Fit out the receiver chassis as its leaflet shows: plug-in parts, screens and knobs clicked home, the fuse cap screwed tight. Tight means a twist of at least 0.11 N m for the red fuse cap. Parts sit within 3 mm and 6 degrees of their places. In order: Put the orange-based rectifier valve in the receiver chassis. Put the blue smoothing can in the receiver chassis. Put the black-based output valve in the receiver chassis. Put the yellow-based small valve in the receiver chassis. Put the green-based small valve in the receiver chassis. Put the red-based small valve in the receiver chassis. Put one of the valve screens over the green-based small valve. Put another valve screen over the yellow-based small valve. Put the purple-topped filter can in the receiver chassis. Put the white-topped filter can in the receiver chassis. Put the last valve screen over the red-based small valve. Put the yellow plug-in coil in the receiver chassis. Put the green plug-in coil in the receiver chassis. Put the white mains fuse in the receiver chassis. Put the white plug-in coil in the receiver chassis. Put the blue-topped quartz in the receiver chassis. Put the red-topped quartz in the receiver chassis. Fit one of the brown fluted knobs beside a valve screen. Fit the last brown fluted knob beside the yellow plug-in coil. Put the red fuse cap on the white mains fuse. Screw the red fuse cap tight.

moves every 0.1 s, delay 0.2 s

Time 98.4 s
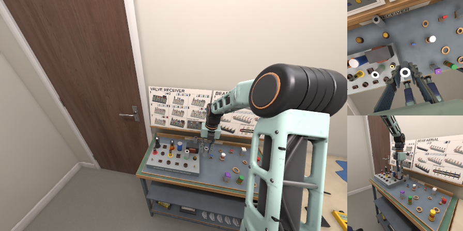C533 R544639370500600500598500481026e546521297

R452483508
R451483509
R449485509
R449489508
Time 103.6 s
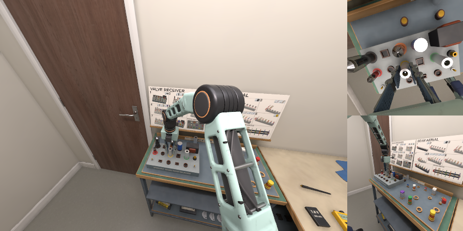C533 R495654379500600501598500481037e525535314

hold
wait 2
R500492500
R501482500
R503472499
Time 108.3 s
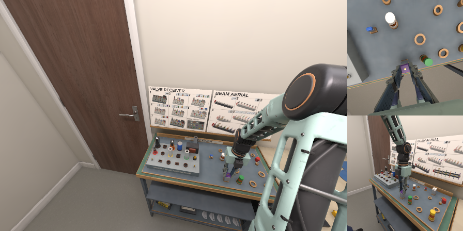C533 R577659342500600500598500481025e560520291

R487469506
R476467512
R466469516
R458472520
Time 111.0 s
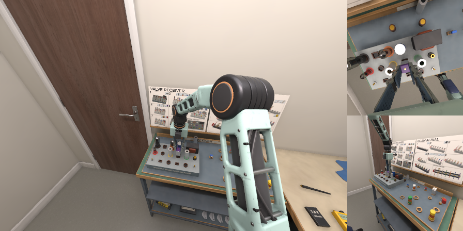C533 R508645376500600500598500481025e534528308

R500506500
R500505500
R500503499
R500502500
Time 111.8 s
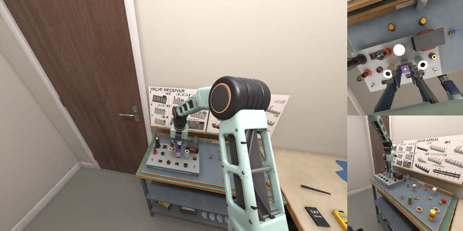C533 R508648376500600500598500481025e534529309

R499506500
R499511500
R500517500
R500518500
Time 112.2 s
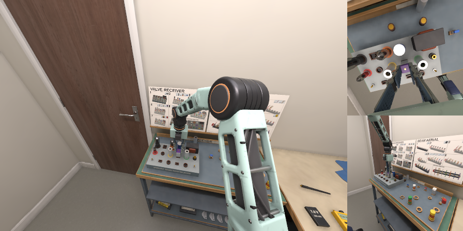C533 R508649377500600500598500481025e533529310

hold
hold
R500508500
R500501500
R500499500
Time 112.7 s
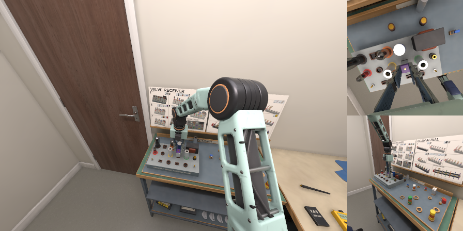C533 R508649377500600500598500481025e533530311

hold
hold
R500500500500500500510
R500500500500500500509
hold
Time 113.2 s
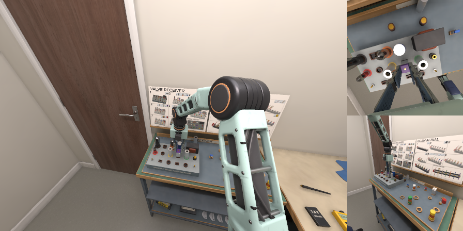C533 R508649376500600500598500481025e533529309

hold
hold
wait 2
R501493500
R503485500
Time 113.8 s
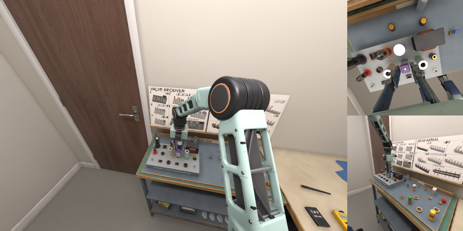C533 R508649376500600500598500481034e533529309

R514480500
R526482501
R540488502501500500500
R549494502
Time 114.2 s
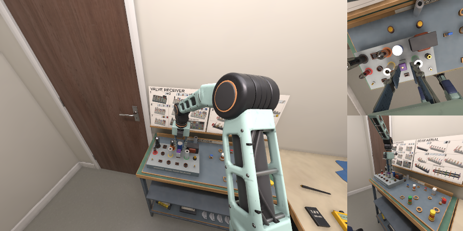C533 R514641376500600501598500482034e536526305

R554499502502500500500
R554502502503500499508
R555503502504500499500
R555503503504500499500
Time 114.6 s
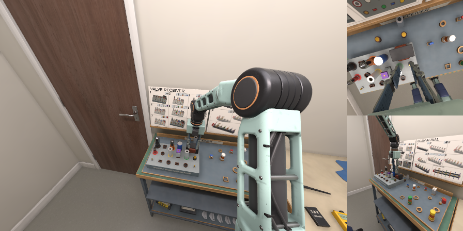C533 R536640377500600504598500482035e545523301

R555503503504500499500
R553503503504500499500
R554503502504500499500
R556503502504501499500
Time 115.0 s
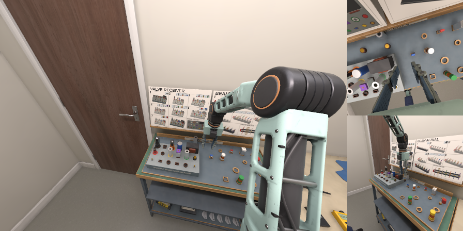C533 R560642378501600510598501482042e554523299

R554503502504501499500
R554503502504500498500
R554503502504500498500
R554503503504500499500e528510497
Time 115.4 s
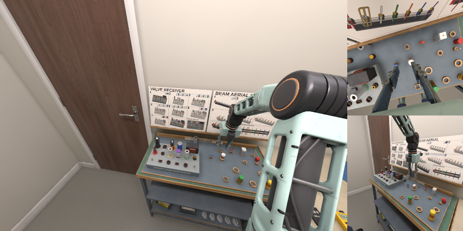C533 R583643379502599515598500481042e563525298

R554504502504500499500
R555505503504500499500
R550507507503500499500
R546510511503500499500
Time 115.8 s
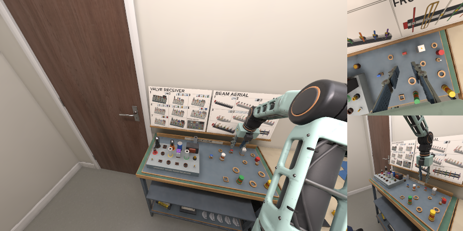C533 R607644380504598521598500482042e575530297

R533515517
R520518519
R508517516
R503512510
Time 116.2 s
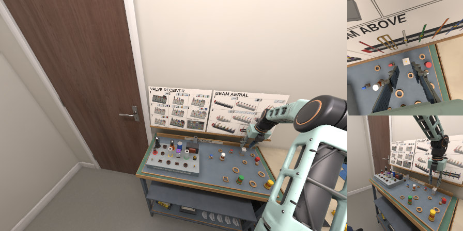C533 R622650386504597523598501482042e584541302

R500505504
hold
R500500500
hold
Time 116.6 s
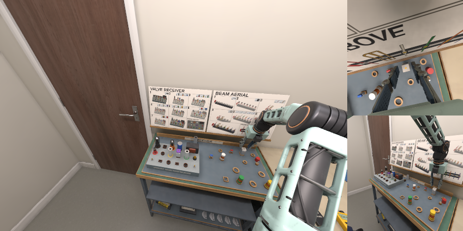C533 R623654389504597523598500482042e585544305

R500502500
R500507499
R500515499
R500521500
R500522500500500500491
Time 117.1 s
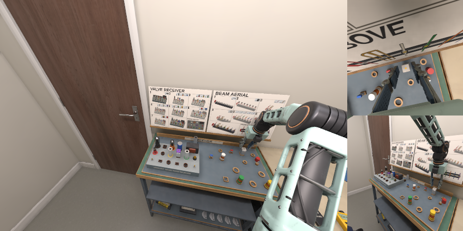C533 R623656389504597524598500482042e586545305

R500517500
R500511499
R500505500
hold
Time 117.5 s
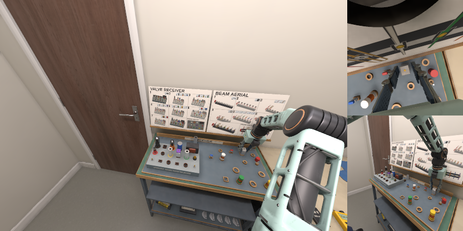C533 R623663389504597524598500482042e587548307

hold
R500500500500500500481
hold
hold
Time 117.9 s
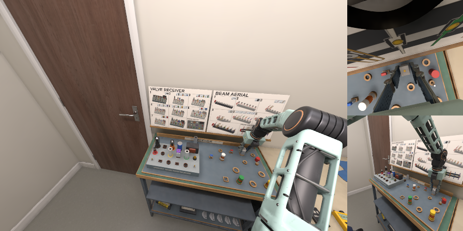C533 R623664389504597524598500482033e587549307

hold
hold
hold
hold
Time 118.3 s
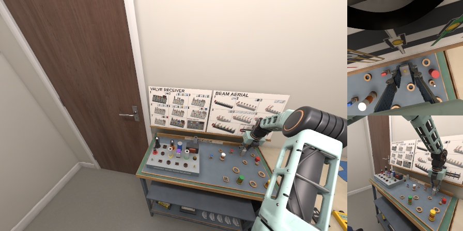C533 R623664389504597524598500482025e587549307

hold
R500494500
R499486500
R493476500
R486471501500501500500
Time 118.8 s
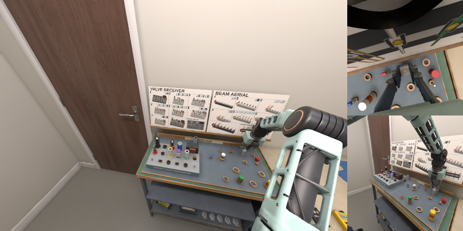C533 R623663389504597524598500482024e586547306

R474469502500503500500
R463472502500505500500
R456477503500510500500
R453482503499514500500
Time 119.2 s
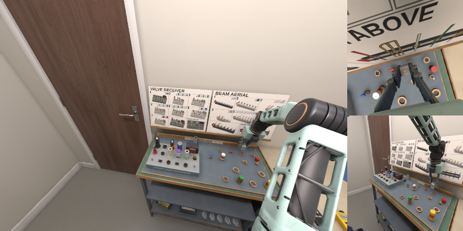C533 R615651389505597524598500478024e578537304

R451486503499517500500
R452488502499518500500
R454491502500518500500
R453492502500518501500
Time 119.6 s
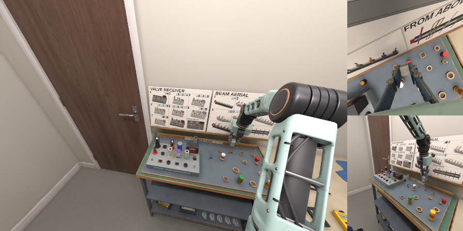C533 R597644390510597523592500461024e565531304

R453492502500518500500
R453491503500518500500
R452491503500519500500
R453492502499518500500e473500503
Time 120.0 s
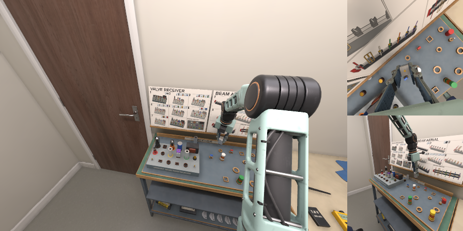C533 R574640391516597519576500435024e545526305

R452492502500518500500
R453492502500518500500
R452492503500519500500
R453492503500519500500
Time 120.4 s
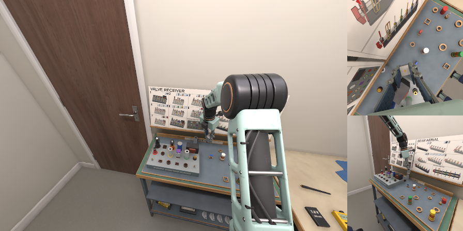C533 R556636392520597514558500419024e536526306

R453492502500518500500
R452492502500518501500
R453492502500518500500
R452492502500518500500
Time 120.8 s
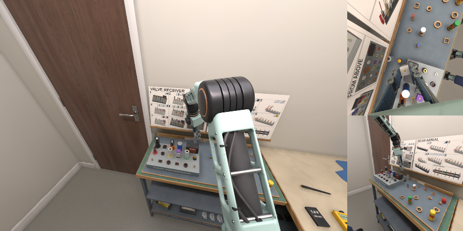C533 R535633393523597508534500406024e524530308

R452492502500518500500
R452493502500518500500
R451496502500517500500
R449500502501516500500
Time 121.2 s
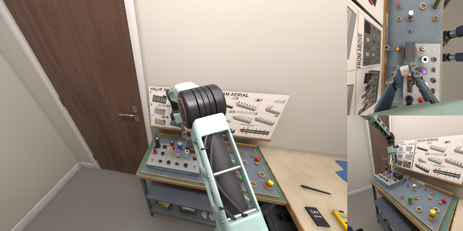C533 R512629394525597500503500400024e511538312

R451506502501511500500
R457513502500506501500
R469524502500503501500
R482533501
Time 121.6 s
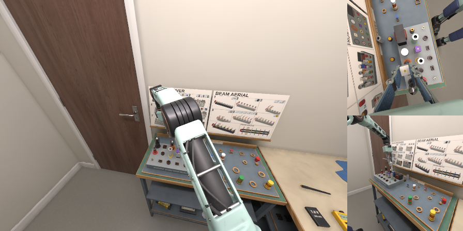C533 R491629395525597496483500401024e501550317

R492538501
R498535501
R501527500
R501516500
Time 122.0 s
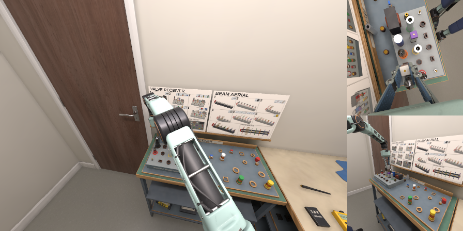C533 R484642396524597495481500402024e498556319

R500506500
hold
R500500500
hold
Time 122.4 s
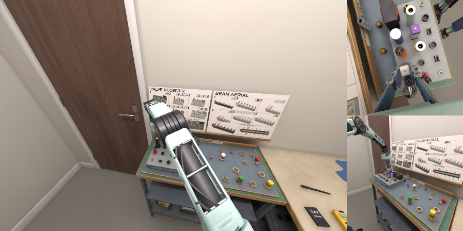C533 R484650396524597496481500402024e497558320

hold
R500502500
R500505500
R500506500
R500505500
